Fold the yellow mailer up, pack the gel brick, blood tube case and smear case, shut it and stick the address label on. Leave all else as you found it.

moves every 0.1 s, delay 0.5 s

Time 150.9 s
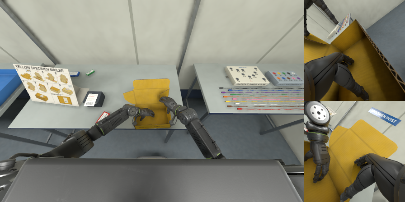C557 R521649334479592534450460577080t513489603i518589604m504589605r489588603l477588586e576621236 L492682328504600502405504469080t512511603i517411604m504411606r489410602l477413586e424614269 E500557

Re525485492 Lm499500500
Lt500494502
Lm500501500
hold
Lt500493502m500502501
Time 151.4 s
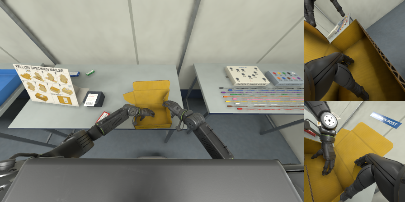C557 R528649324476592532444460573080t513489603i518589604m503590605r490591602l477588586e588616230 L492682328503600502405504469080t513511603i517411604m502407605r489410602l477413586e424614269 E500557

R500500501 Lm501503501
Rr500501500
R500500503 Lt500492502m501504502
Rr499501500 Lm501505502
Lt500491503
Lm501506502
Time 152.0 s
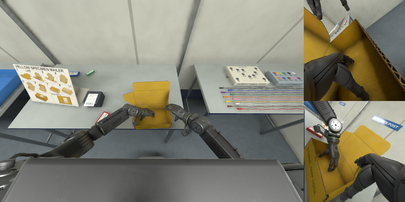C557 R531649319474592531441460570080t513489603i518589604m503590605r490589602l477588586e595612228 L492682328503600502405503469080t513512603i517411604m502407604r489410602l476413586e424614269 E500557

Rr499502500 Lt500490503
Rr500501500 Lm501507503
Lt499490503
R495502498497498497500 L498503498m501508503
R487505492493494493500r501500499 L499492498
R479508487488490489500 L497477498m501509502
